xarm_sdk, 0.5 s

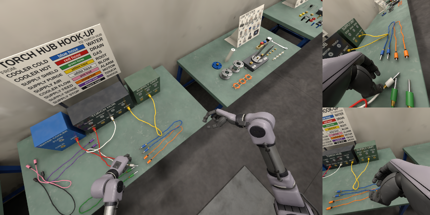R 419 -244 278, -28 63 -72, 95 26 -14, 23, tips 15 28 124, 22 66 125, 5 66 125, -11 40 66, -27 37 59. L 230 212 50, 2 -4 -100, -96 29 -4, 22, tips 15 -28 124, 22 -66 126, 5 -66 125, -11 -40 66, -27 -38 59. Base. Head 0 64. Camera 222 0 873, 44 0 -90, 0 -100 0
right.set_servo_cartesian([419.4, -244.0, 278.0, -168.9, -42.6, 97.8])
right.set_gripper_position(201)
right.move_thumb(15.2, 27.9, 124.3)
right.move_index(22.1, 65.7, 125.2)
right.move_middle(5.0, 65.6, 125.4)
right.move_ring(-11.3, 40.0, 66.2)
right.move_little(-27.0, 37.2, 59.3)
left.set_servo_cartesian([230.1, 212.0, 49.5, -177.9, -2.0, -107.0])
left.set_gripper_position(196)
left.move_thumb(15.2, -28.5, 124.0)
left.move_index(22.1, -65.6, 125.6)
left.move_middle(5.0, -65.6, 125.0)
left.move_ring(-11.3, -40.3, 66.0)
left.move_little(-27.0, -37.6, 59.2)
base.move(0.0, 0.0, 0.0)
head.move(0.0, 63.9)

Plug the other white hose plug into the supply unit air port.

right.set_servo_cartesian([419.3, -244.0, 278.0, -168.9, -42.6, 97.8])
right.set_gripper_position(198)
right.move_thumb(15.2, 28.2, 124.3)
right.move_index(22.0, 65.6, 125.2)
right.move_middle(5.0, 66.0, 125.3)
right.move_ring(-11.3, 40.0, 66.3)
right.move_little(-27.0, 37.4, 58.9)
left.set_servo_cartesian([224.5, 200.8, 19.8, -177.8, -3.8, -111.2])
left.set_gripper_position(199)
left.move_thumb(15.1, -28.5, 123.9)
left.move_index(22.1, -65.9, 125.4)
left.move_middle(5.0, -65.9, 124.6)
left.move_ring(-11.5, -40.3, 66.1)
left.move_little(-27.4, -38.1, 59.1)
base.move(0.2, 0.2, 0.0)
head.move(0.1, 63.9)
